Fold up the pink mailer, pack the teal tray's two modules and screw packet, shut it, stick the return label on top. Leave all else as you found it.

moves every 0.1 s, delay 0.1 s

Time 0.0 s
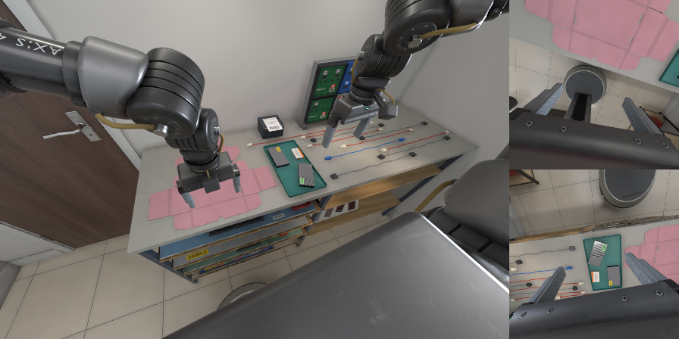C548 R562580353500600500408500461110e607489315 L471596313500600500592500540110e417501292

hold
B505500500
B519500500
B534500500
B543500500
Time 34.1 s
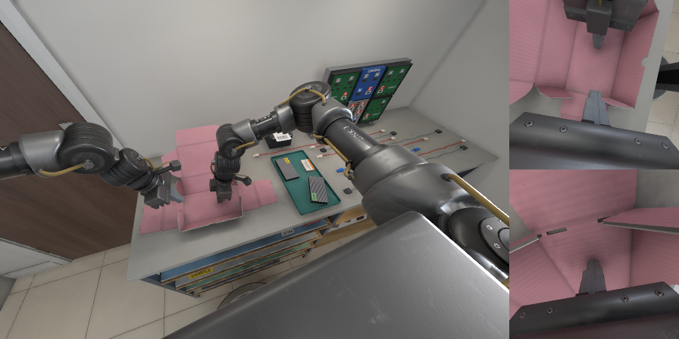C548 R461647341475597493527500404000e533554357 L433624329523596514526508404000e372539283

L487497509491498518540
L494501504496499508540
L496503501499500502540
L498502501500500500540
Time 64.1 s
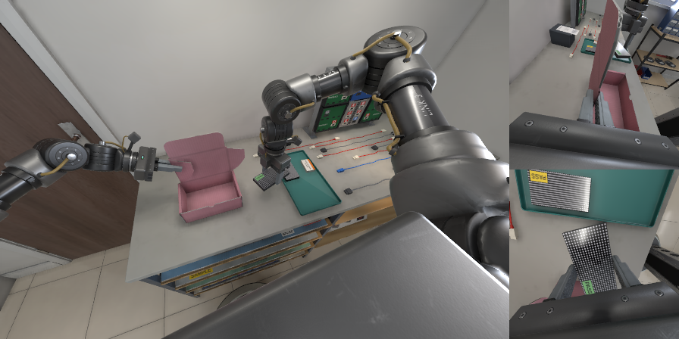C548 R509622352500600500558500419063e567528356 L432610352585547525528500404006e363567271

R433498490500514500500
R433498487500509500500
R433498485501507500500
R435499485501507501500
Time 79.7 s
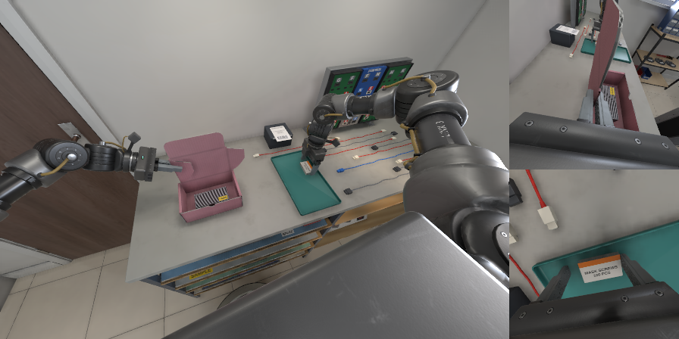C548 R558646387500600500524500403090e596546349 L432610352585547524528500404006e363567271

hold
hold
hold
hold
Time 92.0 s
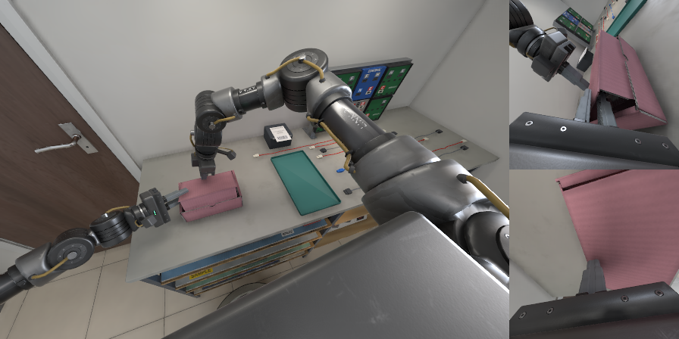C548 R447626354472596501532510406000e524537353 L438623335569523568508592462020e355592237

hold
hold
L500501498
L494498490
L486494480
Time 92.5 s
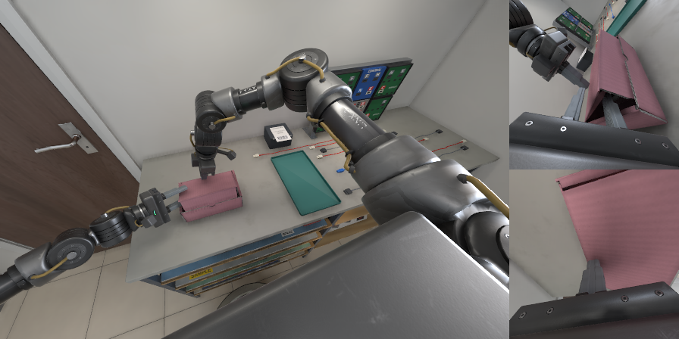C548 R447626354472596501532510406000e524537353 L438623335569523568507592462034e355592237

L475490470
R500502499 L470488466e482477462
R500504499 L478492476
R500507498 L491496491
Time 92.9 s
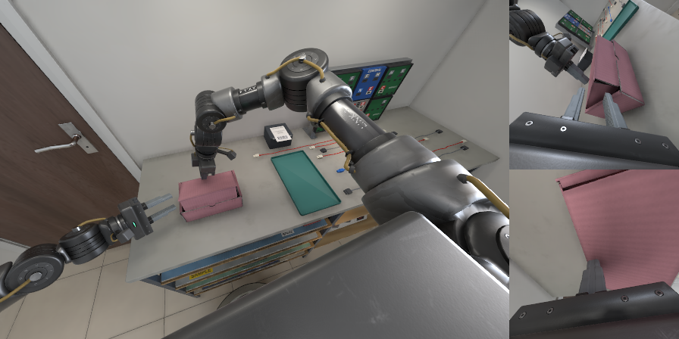C548 R447626354472596501532511406000e524537353 L428619323569523568507592461035e349586226

R501511497
R501513497
hold
R502502499
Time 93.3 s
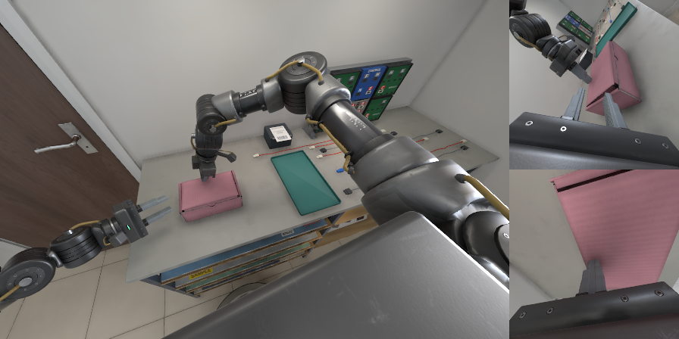C548 R447629353472596501532511406000e524538353 L427619322569523568507592461035e348584223

R511482503501500500500 L500500500
R523463508504500500500 L500499500499501502465
R538462519511501503500 L497493502496506512500
R550474527519501504500e552476506 L492487504492512523500
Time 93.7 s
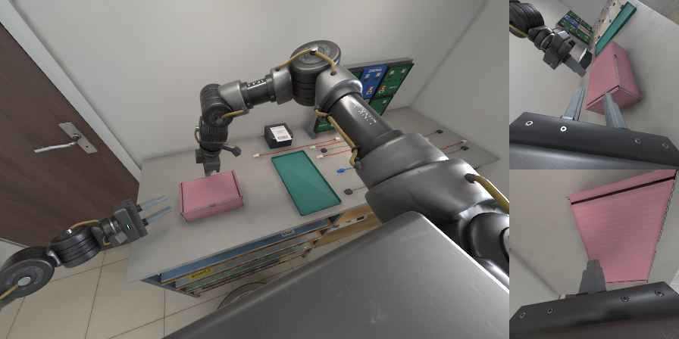C548 R453620355472596505532514406000e529534354 L428619322570525567505592460029e348583223

R558484534523502505500e558483505 L489484507489515530500
R559486537523502505500e560487502 L490485509487516531500
R559489537522502505500 L497489510487515532500
R560491537523501505524 L505493512488515532500
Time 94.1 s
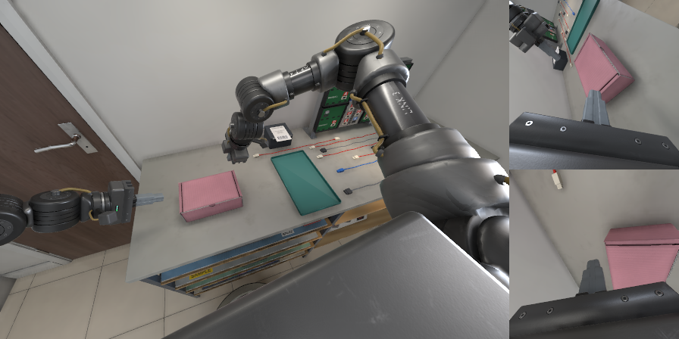C548 R475613369465587534527544415000e551526356 L423613325565560547463579451000e346567236

R559496537524501505500 L516499514489515532500
R559500537525502506500e573528490 L523502518489515532500e549452585
R553503533523502506500 L525503518491513530500
R547505528521502505500 L523503516492512527500
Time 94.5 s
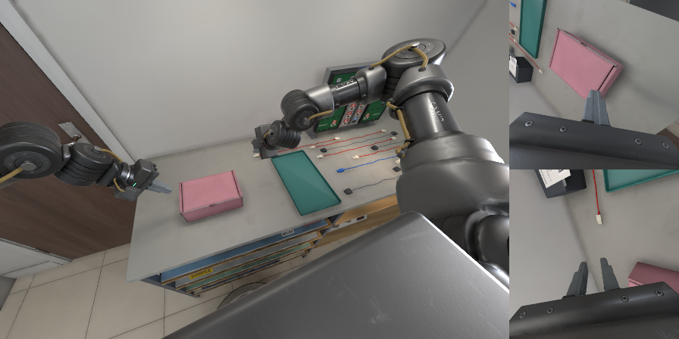C548 R499611384460569561521571433024e579533354 L430613331540588525425547453000e357549265

R541506524520501504500 L521503513493510523500e560465553
R537507523519501504500e559556467 L519502512493510521500e564460545
R538507525519502504500e548557466 L518502513494509521500e569459538
R541507526519502505500e536553467 L518503513494509520500e572465532
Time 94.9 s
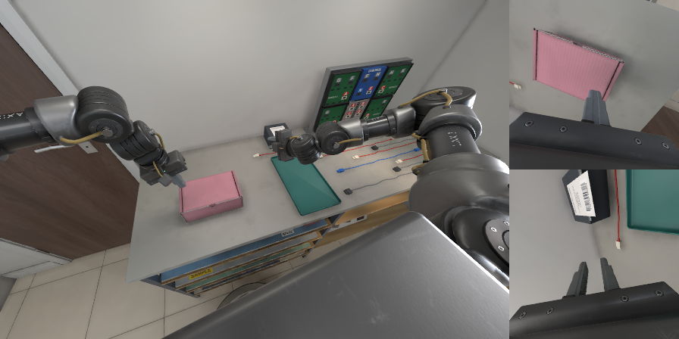C548 R515614393458548577515587453024e605552344 L438614336512599511409516462000e381534288

R546508529521502505500e525545472 L512502508496506513500e548480519
R548509531524501506500 L504500503
R533506522519501504500
R512501509511500502500
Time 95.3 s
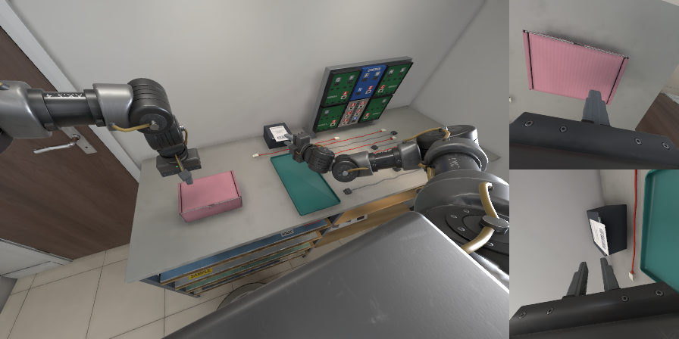C548 R533619405458523588509597479024e616569333 L441614339497600506405500468000e399524296

R500499502
hold
hold
hold
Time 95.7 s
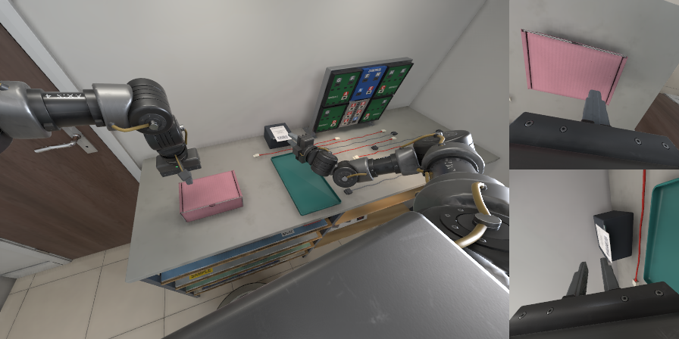C548 R536618406458517589507598484024e617572332 L441614339498600506405500468000e400524297

R498499500
hold
hold
R499500500 L501499499
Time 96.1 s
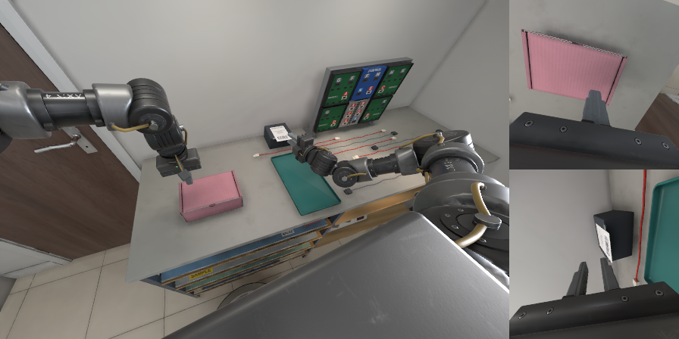C548 R535618406458517589507598484024e617572332 L441614339498600507405500468000e400524297

R498500500 L501499498
L500499498
R499499500
hold
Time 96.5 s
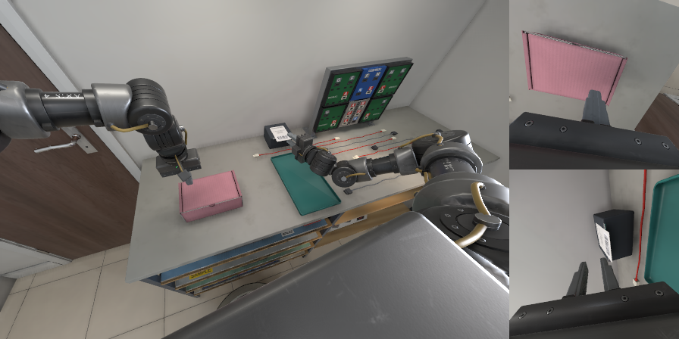C548 R535618406458517589507599484024e616573332 L442614339498600507405500468000e399524296

hold
R498518510
R494534521
R492532527
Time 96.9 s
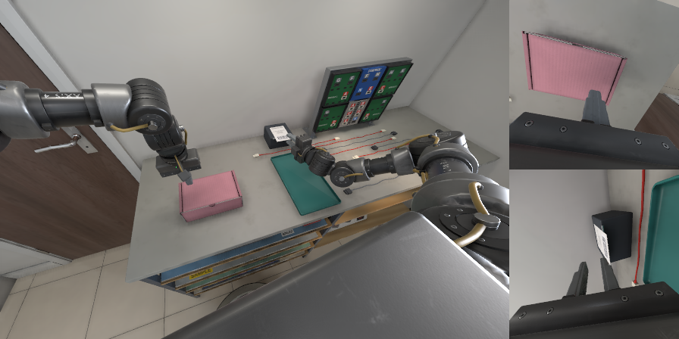C548 R534622409458517589507599484024e615574333 L441614339498600507405500468000e399524297

R492516526
R496505516
R498500505500500500476
hold
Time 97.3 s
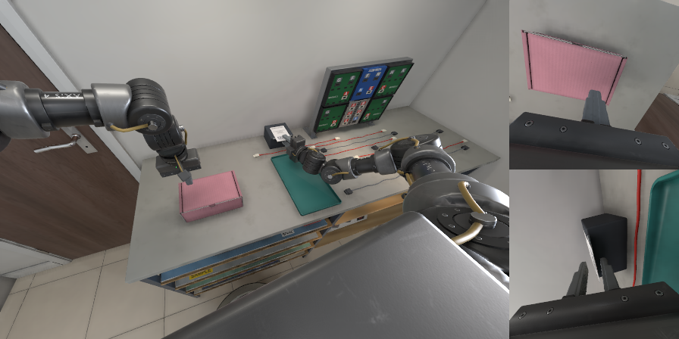C548 R532629417458517589507599485024e608579336 L442614339498600506405500468000e400524296

hold
hold
hold
hold
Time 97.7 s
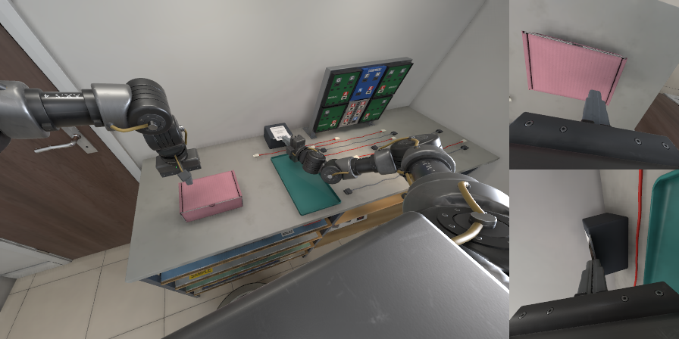C548 R531628417458516589506599485000e608579337 L441614339498600507405500468000e399524297

R500500500
R501495498e503491501
R502486495
R504475484
R506466473500499499500
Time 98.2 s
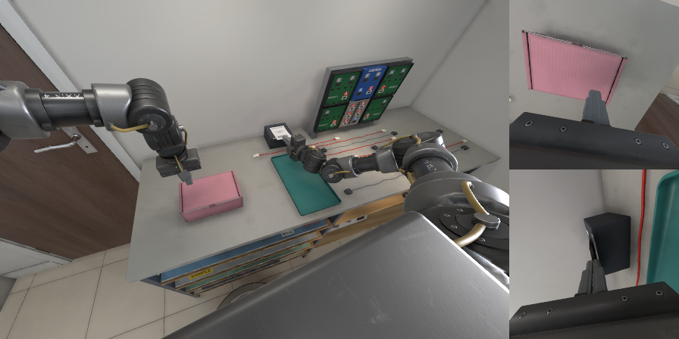C548 R532627416458517589507599484000e609577336 L442614338498600506405500468000e400524296

R504464463
R498469459500498500500
R483481462500487499500
R469489466500474498500
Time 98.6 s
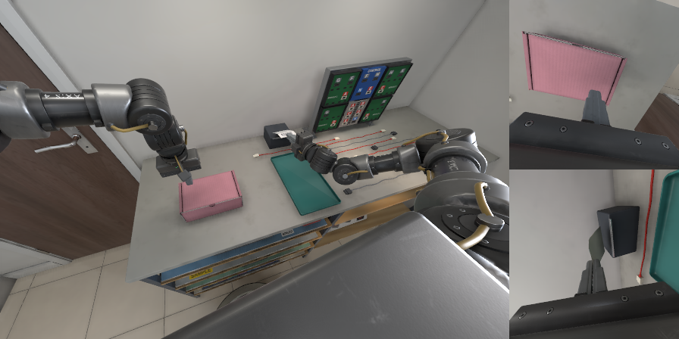C548 R533613404457518588508598484000e618571331 L441614339498600507405500468000e399524297

R456494465500465498500e509482496
R450496460499463498500e501485503
R447497458499463498500e493488510
R446498458498463498500
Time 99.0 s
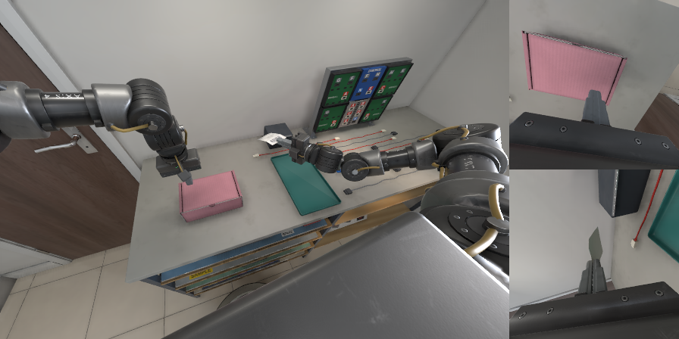C548 R518610389426519564516598489000e621565330 L441614339498600506405500468000e399524297

R445499459498463498500
R444501458499464498500
R445504458499466498500
R445505458499467498500e453498533
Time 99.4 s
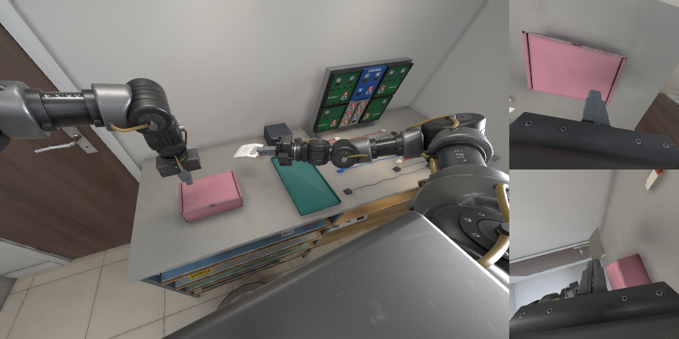C548 R496609372405522522522598497000e614563337 L441614339498600507405500468000e399524297

R446506459499469498500
R445508458499469498500
R446509459499470498500
R450507462500472498500
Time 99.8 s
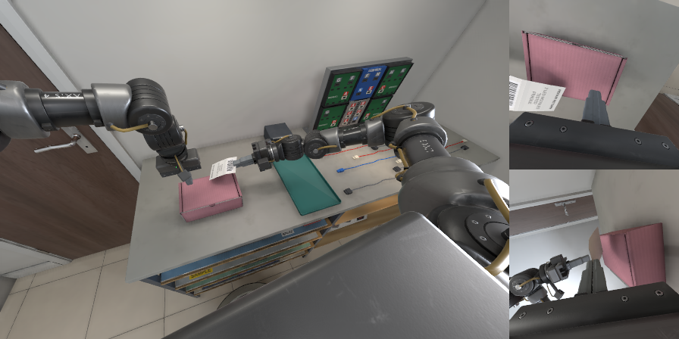C548 R475612355405524479524597506000e594563349 L442614339498600507405500468000e400524296

R468504476500482499500
R487502490
R500501498500499500500
hold
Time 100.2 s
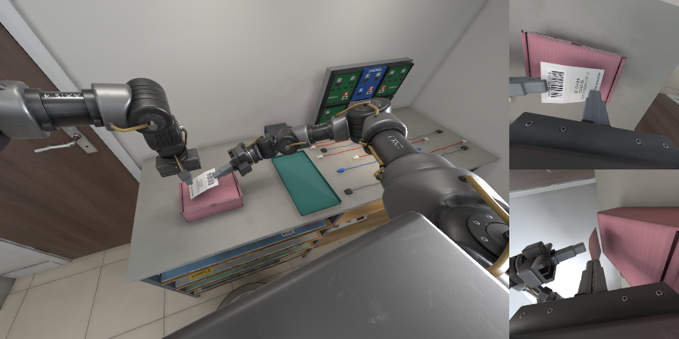C548 R461614345415526454523597512000e576564355 L442614339498600506405500468000e400524296

hold
hold
hold
R500500500
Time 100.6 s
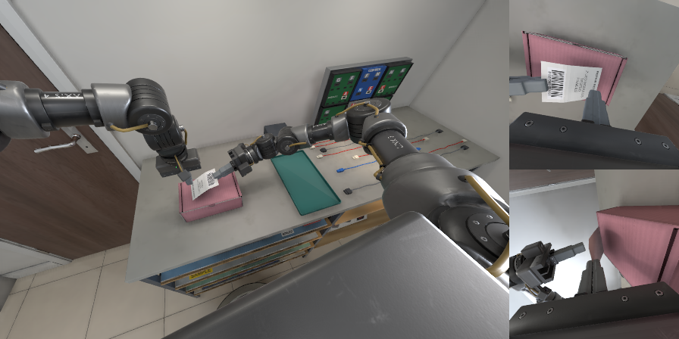C548 R461614345415526454523597512000e575564355 L441614339498600506405500468000e399524296

hold
hold
hold
hold
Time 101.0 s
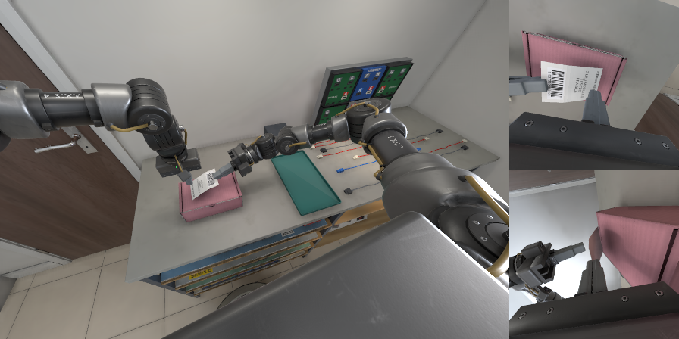C548 R461614345415526454523597512000e575564355 L441614339498600506405500468000e399524296

R503511501e498502500
R507521502 L502501500
R508524502 L509508502
R507520502 L517515504
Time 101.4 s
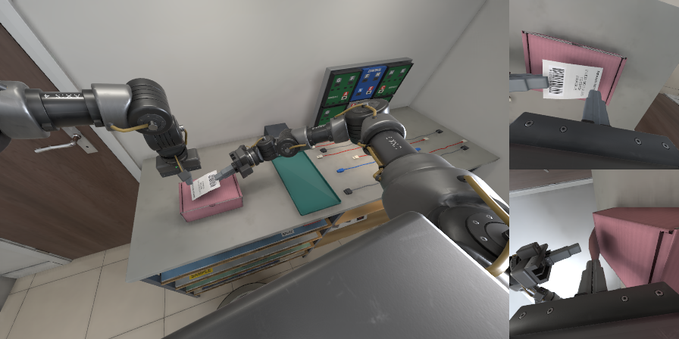C548 R462618345415526454523597512000e575566355 L442614339498600507405500468000e400524297

R505517501 L521520505500501500500
R504514502 L521521505
R502509500 L519523505
L515523504
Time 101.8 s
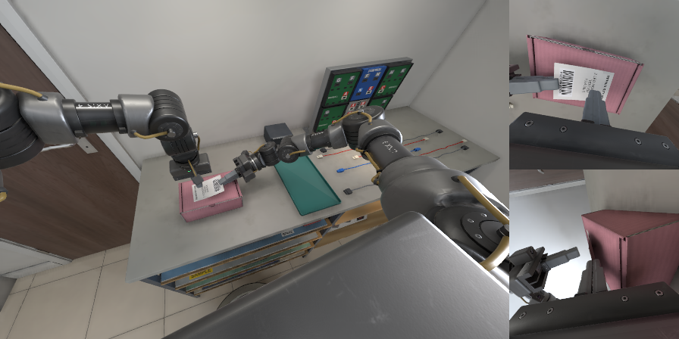C548 R464626346415526454522597512000e575570354 L449621340498600506405500469000e406530300

L509520502
L503515501
L500508500
hold
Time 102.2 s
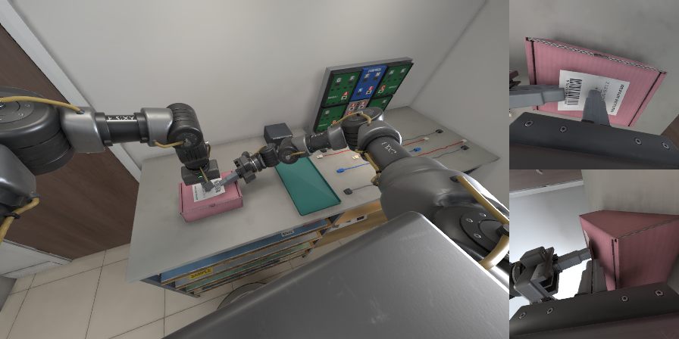C548 R465627346415526454523597512000e575570354 L453629342498600506405500469000e410536303

hold
hold
R500497500499500500514 L499504500
R501494501 L499505500
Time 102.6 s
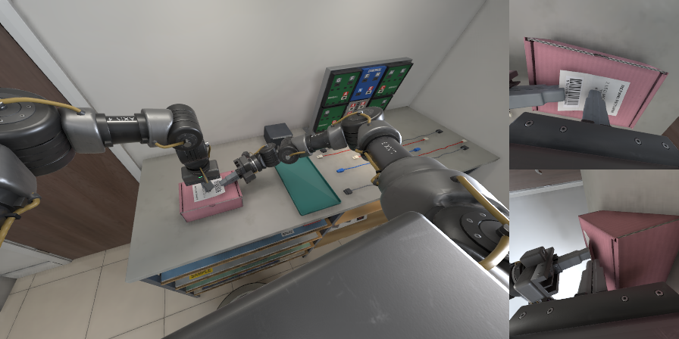C548 R465627346415527455523596513000e575570354 L453629342498600507405500469000e410536303

R511492506 L499505500
R522492512 L500502499
R532487517 L502497500500500501500
R535481517 L504492501500500501540
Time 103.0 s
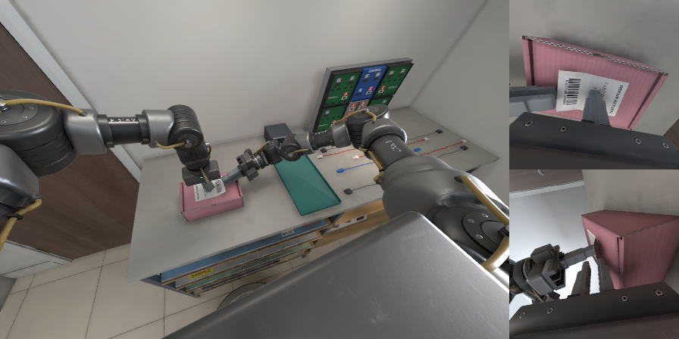C548 R469624348415526454523596512014e578568354 L453630342498600507405501469000e411536303

R536475515 L504490501500500500540
R535472510 L502494500500500500540
R534469503 L500500500500500500540
R533468497e533476487 L499505500500500500531
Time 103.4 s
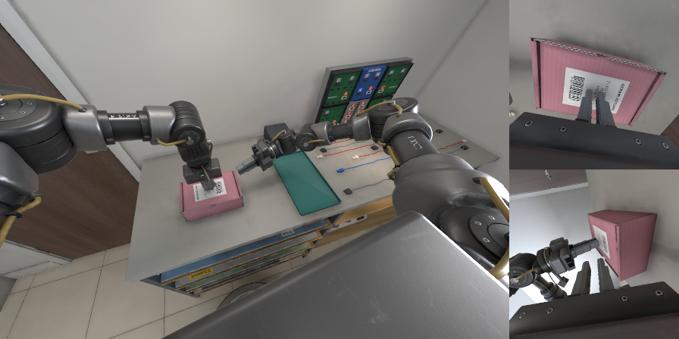C548 R482615354415526455523597512014e590561351 L455627342498600507405500469016e412535303

R532467494e533476485 L499508500
R529469494500499500540e528479486 L500509500
R519480496500499501540 L500507499
R507492499500500501540
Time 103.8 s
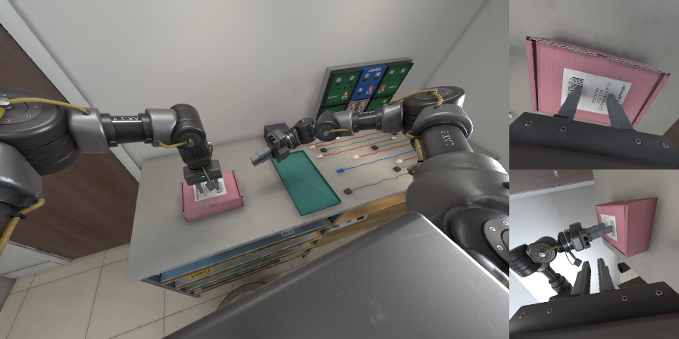C548 R496602353415526455523596512014e603551345 L454630342498600507405500469047e412536303

R501500500500500500540
R499500501500499500540
R499500500500499500536
hold
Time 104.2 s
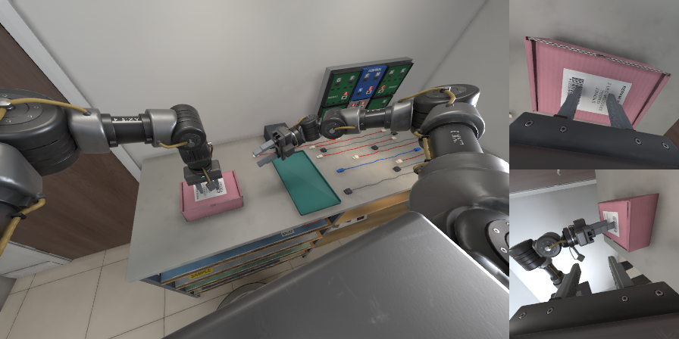C548 R498600352415526454523597512058e605550344 L455630343498600507405500469047e412536303

hold
L500502499
L500497499
L500492499500500500540
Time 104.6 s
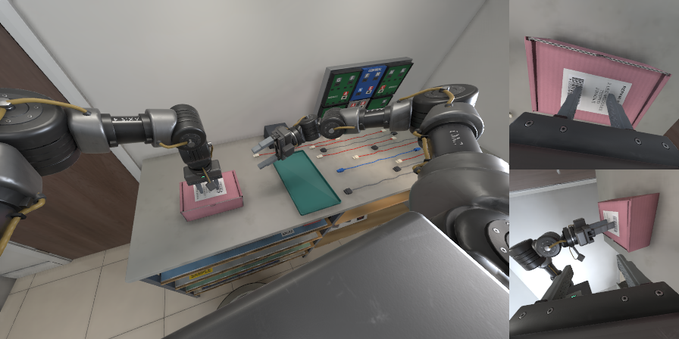C548 R497600352415526454523597512080e605550344 L455629342498600507405500469047e412536303

L500490500500500500540
L500494500500500500539
L500501500
L500506500
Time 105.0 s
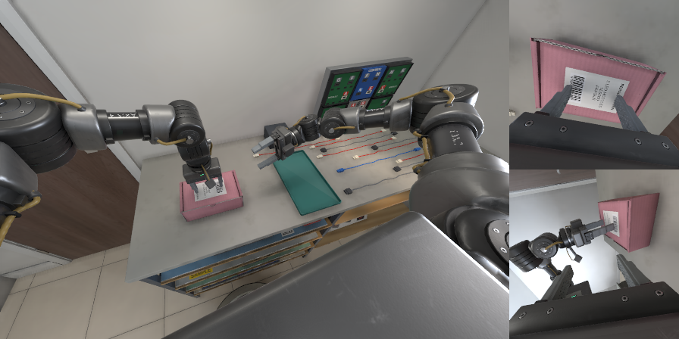C548 R497600352415526454523597512080e605550344 L455627342498600507405500469085e412534303

L500509500
L500509500
hold
L499500499
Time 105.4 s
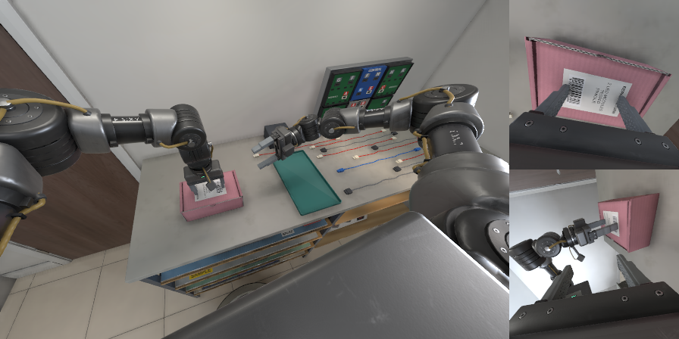C548 R497600352415526454523597512080e605550344 L455630342498600507405500469088e412536303

L497484497
L492466495e489472492
L481459488
L470463480e469464481
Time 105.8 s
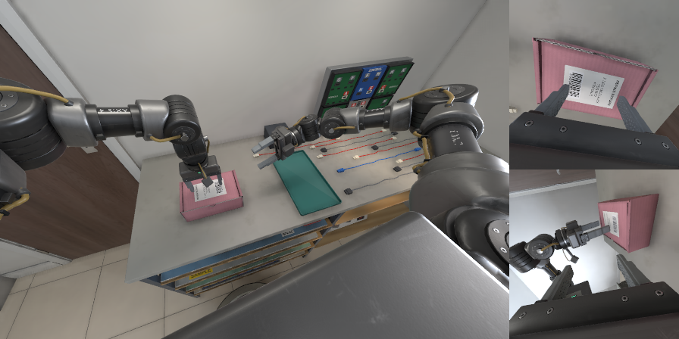C548 R497600352415526454523597512080e605550344 L453621341498600507405500469088e410532302

L463469475e465465477
L462472475e465469475
L462472476e462474472
L465474477
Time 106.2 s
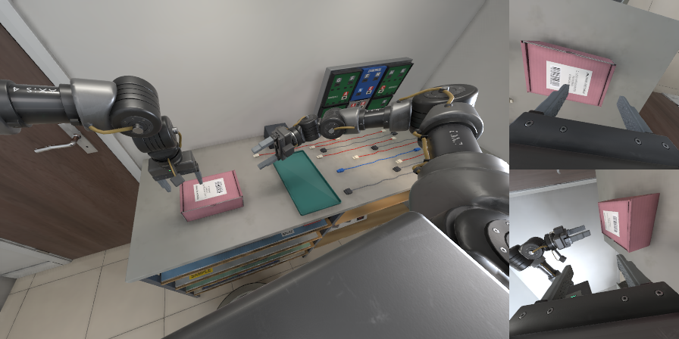C548 R497600352415526454523597512080e605550344 L438609332498600507405500469088e397518293

L478483485
hold
L499499499
hold
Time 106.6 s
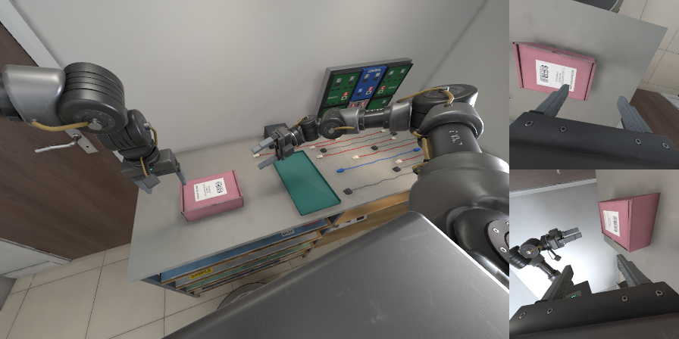C548 R497600352415526454523597512080e605550345 L431603327498600507405500469088e388513286

hold
hold
R500499499
R501499499 L500500500
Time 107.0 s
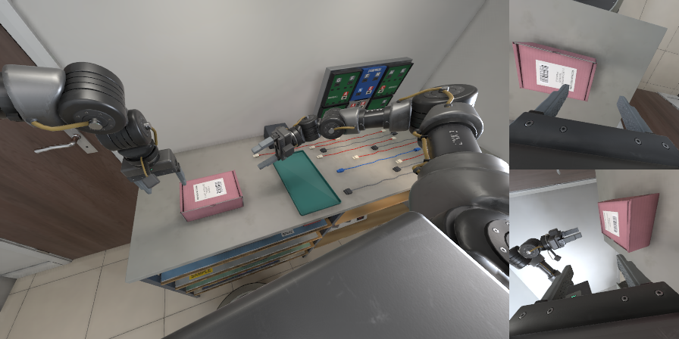C548 R497600352415526454523597512080e605550344 L431603326498600507405500469088e388513286

hold
hold
hold
hold
hold
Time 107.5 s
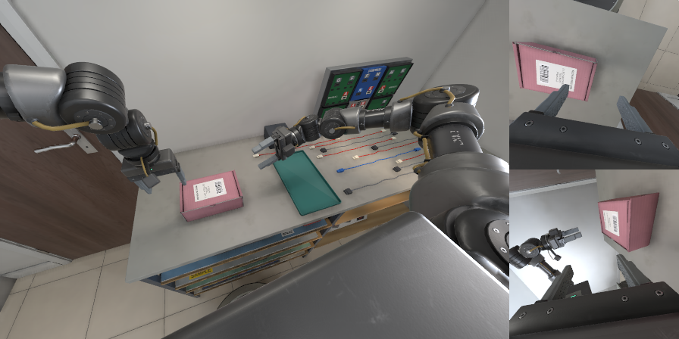C548 R498600352415526454523597512080e605550344 L431603326498600507405500469088e388513286

hold
hold
hold
hold
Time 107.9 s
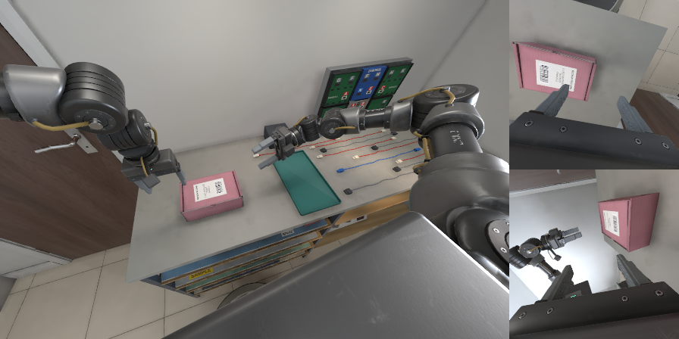C548 R498600352415526454523597512080e605550344 L431603327498600507405500469088e388513286

hold
hold
hold
hold
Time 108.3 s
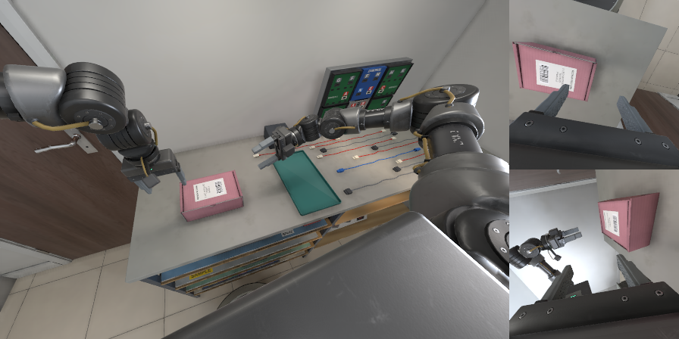C548 R498600352415526454523597512080e605550344 L431603327498600507405500469088e388513286

done
